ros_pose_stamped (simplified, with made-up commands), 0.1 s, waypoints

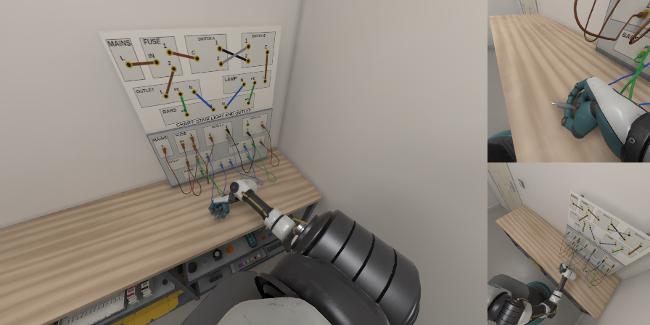R 428 -245 16, -18 51 -84, 95 32 -1, 0, tips 17 35 106, 20 56 108, 7 44 66, -10 40 59, -21 40 53. Base. Head -44 43. Camera 50 -62 750, 53 -51 -68, -70 -72 0
pose: {position: {x: 0.4283, y: -0.2450, z: 0.0160}, orientation: {x: -0.561, y: -0.780, z: -0.160, w: 0.229}}
gripper: {position: 0.0000}
thumb: {thumb_x: 0.0175, thumb_y: 0.0348, thumb_z: 0.1060}
index: {index_x: 0.0202, index_y: 0.0555, index_z: 0.1076}
middle: {middle_x: 0.0068, middle_y: 0.0436, middle_z: 0.0660}
ring: {ring_x: -0.0098, ring_y: 0.0404, ring_z: 0.0589}
little: {little_x: -0.0214, little_y: 0.0400, little_z: 0.0532}
base: {forward: 0.0000, left: 0.0000, turn_left: 0.000}
head: {pan: -0.769, tilt: 0.747}

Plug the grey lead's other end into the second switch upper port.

pose: {position: {x: 0.4290, y: -0.2449, z: 0.0165}, orientation: {x: -0.562, y: -0.780, z: -0.162, w: 0.223}}
thumb: {thumb_x: 0.0186, thumb_y: 0.0426, thumb_z: 0.1015}
index: {index_x: 0.0207, index_y: 0.0477, index_z: 0.1031}
middle: {middle_x: 0.0068, middle_y: 0.0436, middle_z: 0.0630}
ring: {ring_x: -0.0099, ring_y: 0.0413, ring_z: 0.0574}
little: {little_x: -0.0214, little_y: 0.0410, little_z: 0.0512}
base: {forward: 0.0004, left: -0.0002, turn_left: 0.000}
head: {pan: -0.785, tilt: 0.747}
